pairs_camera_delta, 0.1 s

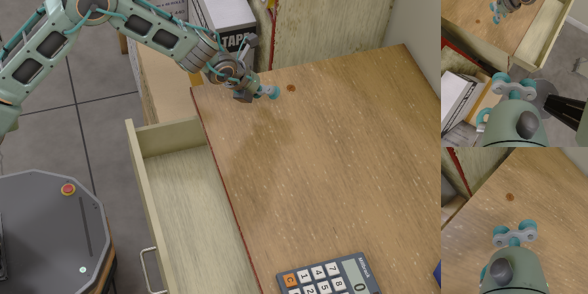R 107 -128 1604, 60 26 76, 77 9 -64, 40. L -162 -366 1576, 34 87 36, -84 45 -29, 40. Camera 1254, 1 -60 -80

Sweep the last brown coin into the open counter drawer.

R: position x=+34 y=-17 z=+17 rotation rx=+0.6 ry=+0.6 rz=-1.7 | L: position x=+0 y=+0 z=+0 rotation rx=+0.0 ry=+0.0 rz=+0.0
